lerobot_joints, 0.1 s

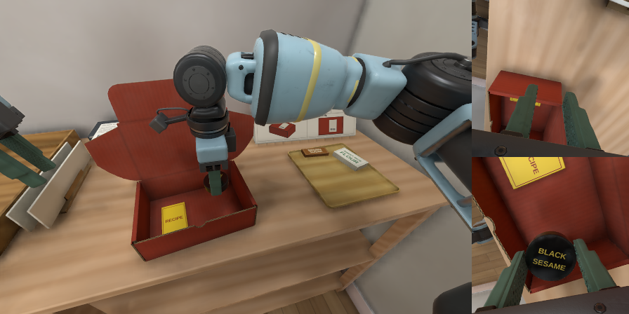R joints 136 19 -91 94 105 -93 -11, 494 -45 976, -1 0 -100, 100 -6 -1, 53. L joints 113 44 -48 96 -84 114 -32, 519 247 1042, 3 -25 -97, 100 8 1, 30. Torso joints 347. Base. Head -14 39. Camera 217 -21 1259, 75 -19 -63, -25 -97 0
{"right_j1.pos": 136.1, "right_j2.pos": 19.2, "right_j3.pos": -91.0, "right_j4.pos": 94.0, "right_j5.pos": 104.6, "right_j6.pos": -93.2, "right_j7.pos": -11.3, "right_grip.pos": 48, "left_j1.pos": 112.9, "left_j2.pos": 43.9, "left_j3.pos": -47.7, "left_j4.pos": 96.4, "left_j5.pos": -83.7, "left_j6.pos": 114.5, "left_j7.pos": -31.6, "left_grip.pos": 27, "t1.pos": 346.9, "forward.pos": 0.0, "left.pos": 0.0, "turn_left.pos": 0.0, "pan.pos": -14.4, "tilt.pos": 39.1}

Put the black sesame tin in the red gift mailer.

{"right_j1.pos": 135.6, "right_j2.pos": 11.3, "right_j3.pos": -91.2, "right_j4.pos": 87.8, "right_j5.pos": 104.3, "right_j6.pos": -92.2, "right_j7.pos": -9.6, "right_grip.pos": 45, "left_j1.pos": 112.5, "left_j2.pos": 44.1, "left_j3.pos": -47.8, "left_j4.pos": 96.6, "left_j5.pos": -83.8, "left_j6.pos": 114.2, "left_j7.pos": -31.7, "left_grip.pos": 27, "t1.pos": 349.3, "forward.pos": 0.0, "left.pos": 0.0, "turn_left.pos": 0.0, "pan.pos": -14.4, "tilt.pos": 39.1}
